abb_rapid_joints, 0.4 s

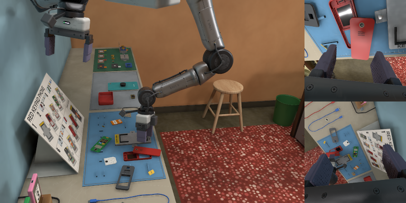R joints 72 -11 -74 69 -125 100 41, 527 168 517, 19 -3 -98, 52 -84 13, 94. L joints -17 25 -39 98 -8 -66 -25, 226 207 84, 22 14 -97, -92 -29 -25, 66. Torso joints 680. Base. Camera 980 802 771, -71 -53 -48, -61 80 2
T_ROB_R: MoveAbsJ [72.5,-11.3,-73.8,69.5,-125.0,100.3,41.2], vmax, fine, tool0;
T_ROB_R: g_MoveTo 94.0;
T_ROB_L: MoveAbsJ [-16.5,24.8,-38.7,97.8,-7.6,-66.0,-24.8], vmax, fine, tool0;
T_ROB_L: g_MoveTo 66.0;
Set_torso [679.5];
Set_base [0.0,0.0,0.0];

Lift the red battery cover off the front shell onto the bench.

T_ROB_L: MoveAbsJ [-17.4,20.3,-35.9,92.2,-11.4,-66.9,-17.2], vmax, fine, tool0;
Set_base [0.0,-0.1,0.0];
